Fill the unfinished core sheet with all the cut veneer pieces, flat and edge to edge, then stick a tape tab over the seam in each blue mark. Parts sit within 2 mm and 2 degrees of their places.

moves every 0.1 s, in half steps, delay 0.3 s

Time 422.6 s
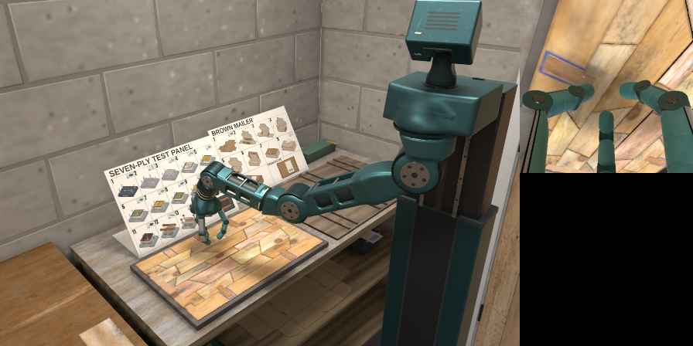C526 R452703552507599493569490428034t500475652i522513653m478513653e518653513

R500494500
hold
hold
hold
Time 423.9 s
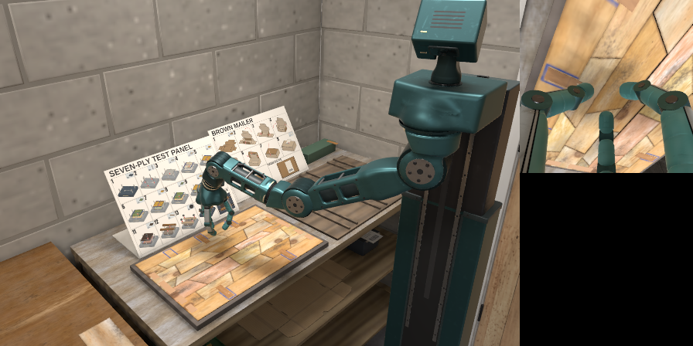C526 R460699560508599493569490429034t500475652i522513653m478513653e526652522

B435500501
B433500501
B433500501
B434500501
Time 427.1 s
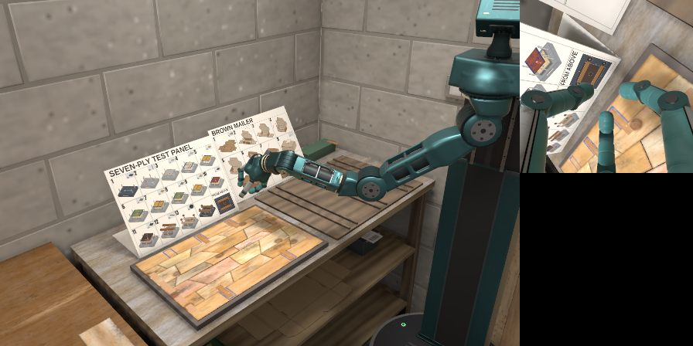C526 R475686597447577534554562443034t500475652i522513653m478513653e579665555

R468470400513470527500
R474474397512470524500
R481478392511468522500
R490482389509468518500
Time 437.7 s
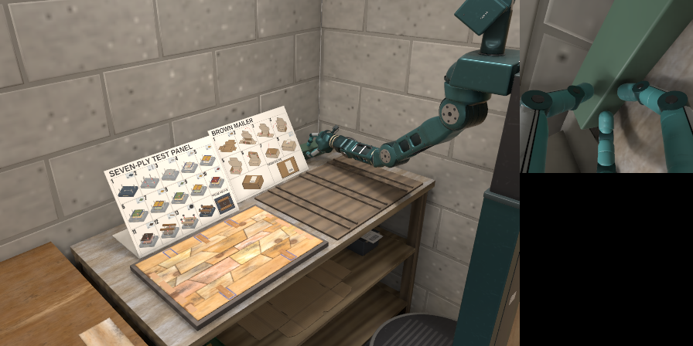C526 R550706728450558565535582454033t500475652i521512651m478513653e615669627

R515498479500498500500i503502501m499500500
R521494468i499499499
R519492467
R515492474
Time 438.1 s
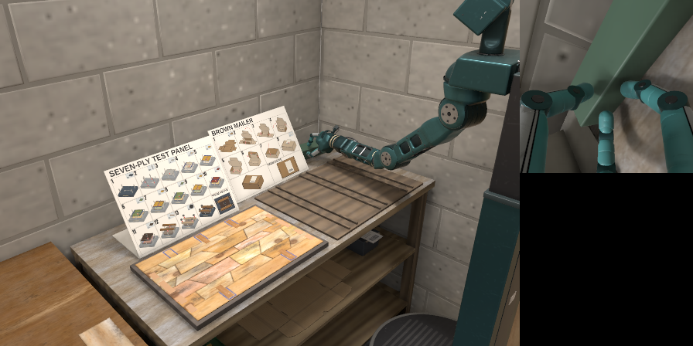C526 R551706726450558565535582454036t500475652i525514654m479512653e617674623

R508494488
Ri499499499
R500500500
hold
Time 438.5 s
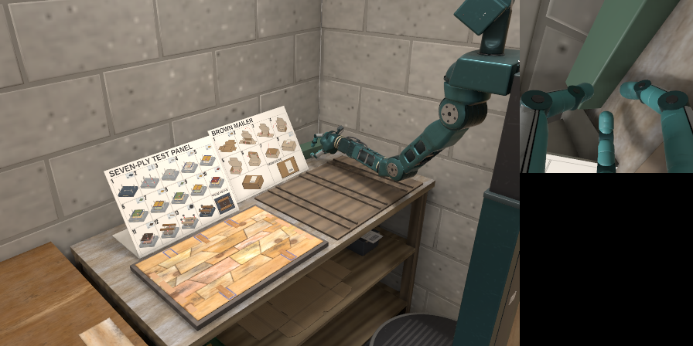C526 R555705721450557565535582454035t500475652i523513653m478513653e621680617

R500498500
R503486504504500502500
R506472510508500502500
R521454520512502504500
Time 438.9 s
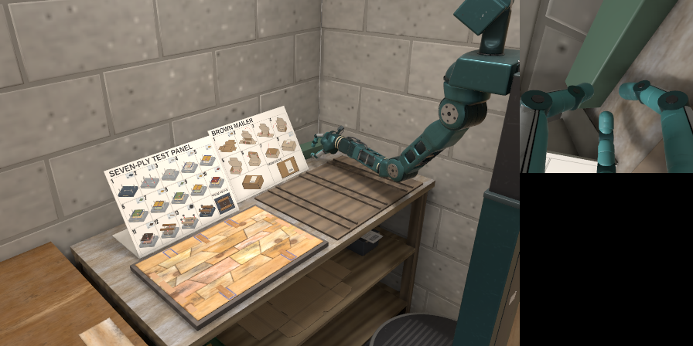C526 R555704721450557565535582454034t500475652i522513652m478513653e621680617

R541440530513506505500
R560442537513508505500
R572450544513508502500
R578470549510508498500
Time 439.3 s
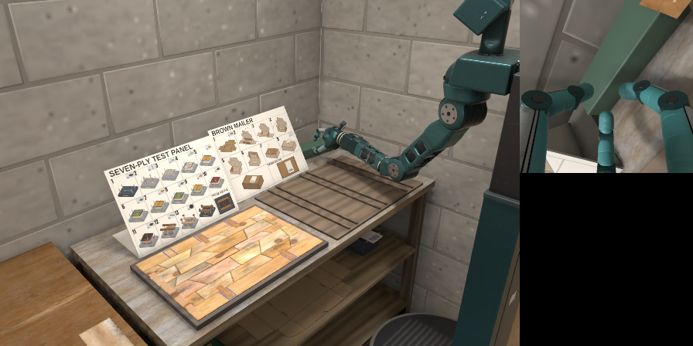C526 R559695725450551570532586460034t500475652i522513652m478513653e623680618

R577492551502510496500
R560528544492508494500
R536552534484504492500
R512552520485500494500
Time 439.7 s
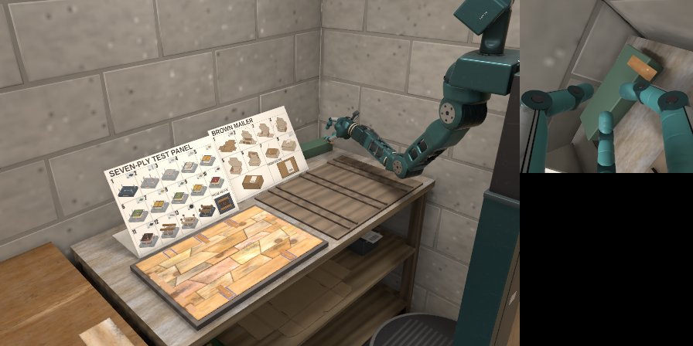C526 R574688734454546575530588464034t500475652i522513652m478513653e627679621

R500538509488500496500
R497522501
hold
hold
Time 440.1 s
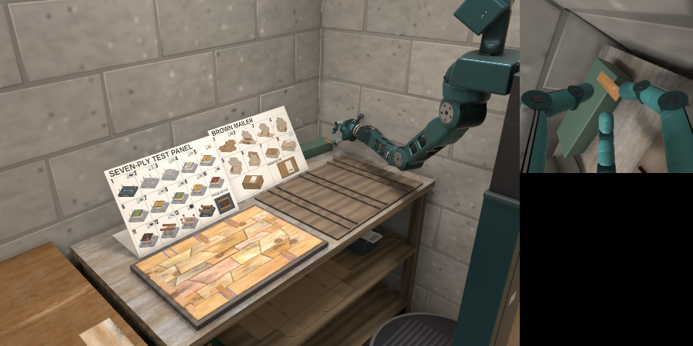C526 R580699740458556571533583454034t500475652i522513652m478513653e629674628

hold
R500504500
R500514500e499514502
R500524500e500526500
R500524500e500526500
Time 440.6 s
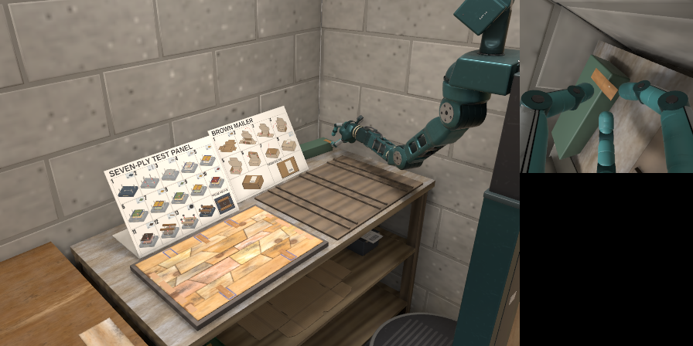C526 R580700740458557571533582454034t500475652i522513652m478513653e629673628

R499512502e499512502
hold
hold
hold
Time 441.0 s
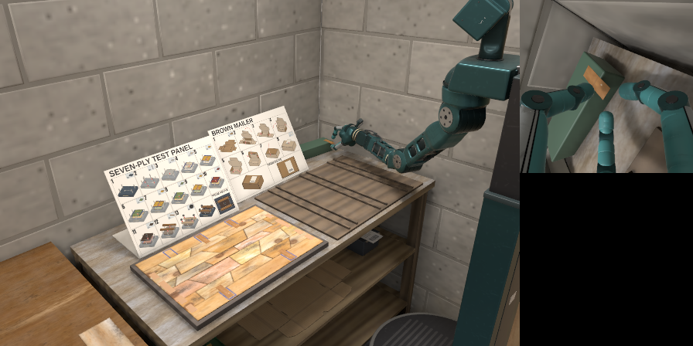C526 R580704740458557571533582454034t500475652i522513652m478513653e629678628

R498502504500498500500
R493504510
R490506515500498500500
R487506516
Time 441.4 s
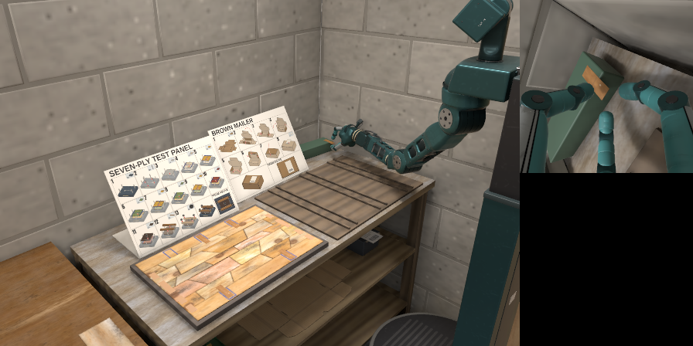C526 R580704741458557571534582454034t500475652i522513652m478513653e628677629

R491504513
R493502510
hold
hold
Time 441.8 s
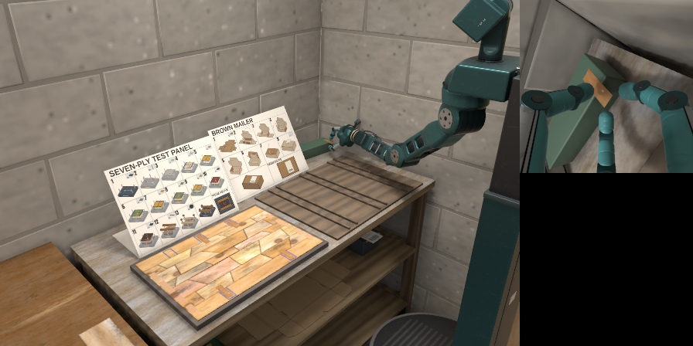C526 R578705744457557570534582454034t500475652i522513652m478513653e627672633

hold
Rt500505500i496497500m505497500
Rt500510500i491495500m509495500
Rt500501500i498499500m503498499
Rt500501500i499499500m502499500
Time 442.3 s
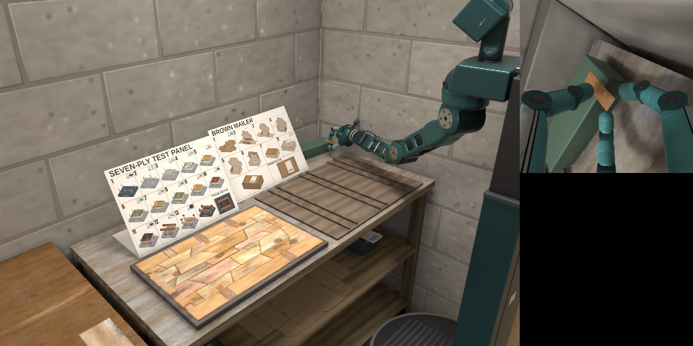C526 R577705744457557570534582454034t500475652i522513652m478513653e626671634

Rt500504500i496498500m504498500
Rt500503499i497498499m503498499
Rt500501500i499499500m502499500
Rt500501500i499499500m502499500
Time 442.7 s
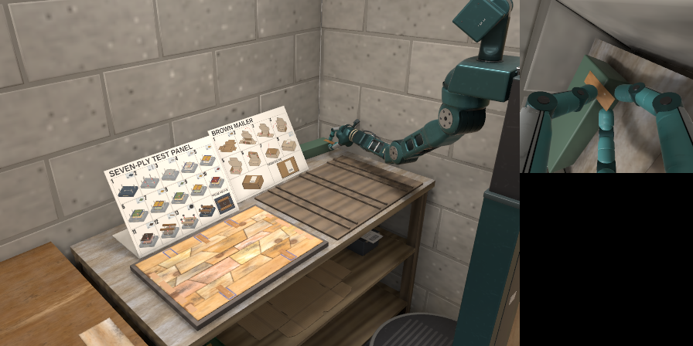C526 R577706744457557570534582454022t500481652i517510653m484509653e626671634

Rt500502500i498499500m502499500
Rt500501500i499499500m501499500
Rt500501500i498499499m502499499
Rm502499499
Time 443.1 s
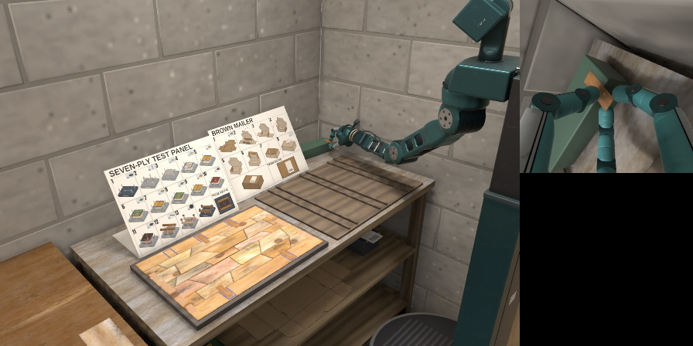C526 R577706744457557570534582454015t500484652i514508652m487508653e626671634

R500498500
R500494500i499499500
R500492500t500504500i497498501m502499501
Rm502499501
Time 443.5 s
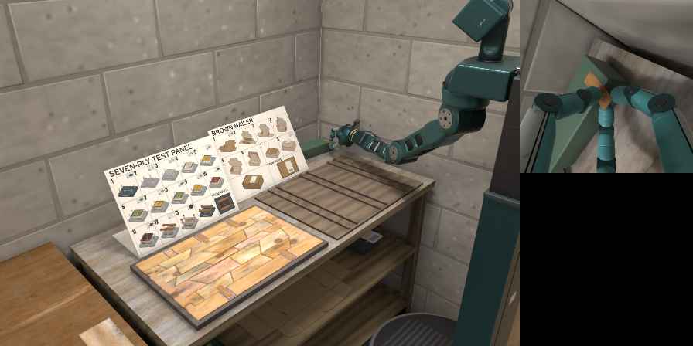C526 R577705744457557570534582454012t500485652i513507652m489506652e626671634

Rt500504500
Ri498499499m502499499
Ri499499500m501500500
Ri498499499m502499499
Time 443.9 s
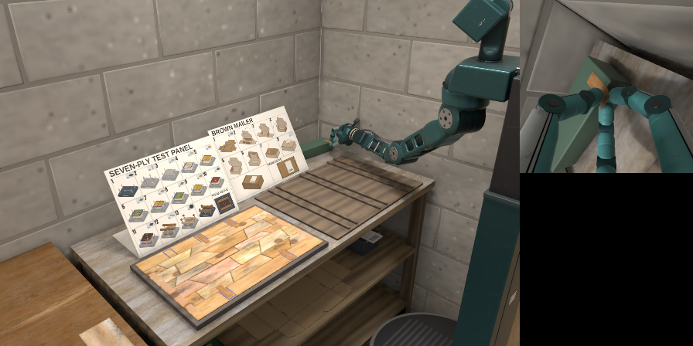C526 R577704744457557570534582454007t500488652i510506653m490506653e626671634

Ri498499499m502499499
R500498500t500501499
R500494500
R500488500
